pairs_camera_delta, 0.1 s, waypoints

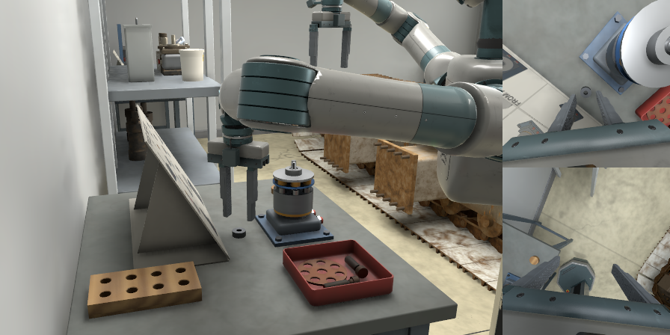R 256 -335 1531, 0 96 30, 82 -17 55, 128. L -27 102 1060, 1 96 30, 91 11 -40, 49. Base. Camera 470, -1 -95 -30

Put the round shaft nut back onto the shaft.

R: position x=+1 y=+0 z=+0 rotation rx=+0.2 ry=+0.0 rz=-0.1 | L: position x=+0 y=+2 z=+1 rotation rx=+0.1 ry=+0.0 rz=+0.2 grip=-1 | base forward=+0 left=+0 turn_left=+0.0
